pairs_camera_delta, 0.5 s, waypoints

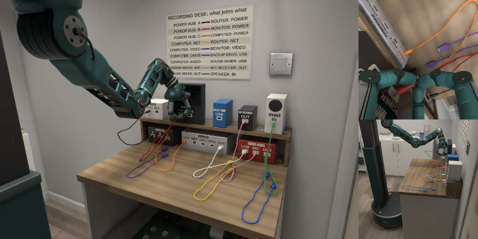R -11 -2 1055, 5 95 30, -100 7 -6, 5, tips 0 -13 138, 7 4 135, -10 6 137. Base. Camera 430, -2 -97 -26

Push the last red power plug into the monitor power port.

position x=+2 y=-6 z=+2 rotation rx=+4.7 ry=+0.0 rz=-2.3 grip=-5 thumb thumb_x=+0 thumb_y=+9 thumb_z=-6 index index_x=-5 index_y=-3 index_z=-4 middle middle_x=+10 middle_y=-6 middle_z=-8 | base forward=+0 left=+0 turn_left=+0.0
